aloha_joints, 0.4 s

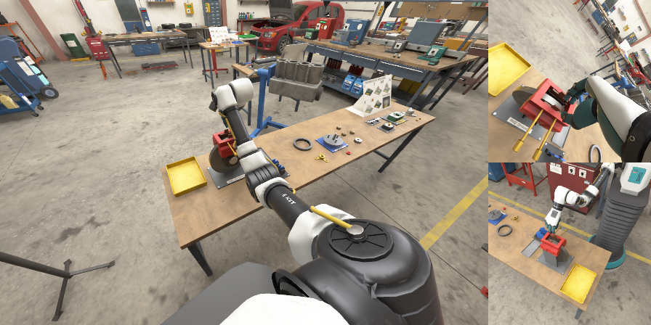R joints 51 17 79 10 -92 -5, 626 -376 337, 0 -10 -99, 100 -5 1, 24, tips 15 28 124, 23 67 126, 6 66 125, -10 40 67, -21 39 60. Torso joints 403. Base. Head -35 44. Camera 65 -51 748, 57 -41 -71, -58 -81 0
[0.892, 0.290, 1.385, 0.166, -1.614, -0.082, 0.25, 0.015, 0.028, 0.124, 0.023, 0.067, 0.126, 0.006, 0.066, 0.125, -0.010, 0.040, 0.067, -0.021, 0.039, 0.060, 0.403, 0.000, 0.000, 0.000, -0.618, 0.774]

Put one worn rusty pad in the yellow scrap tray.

[0.902, 0.268, 1.347, 0.106, -1.602, -0.030, 0.25, 0.015, 0.027, 0.125, 0.023, 0.066, 0.126, 0.006, 0.067, 0.125, -0.010, 0.040, 0.067, -0.021, 0.038, 0.059, 0.403, 0.000, 0.000, 0.000, -0.618, 0.773]
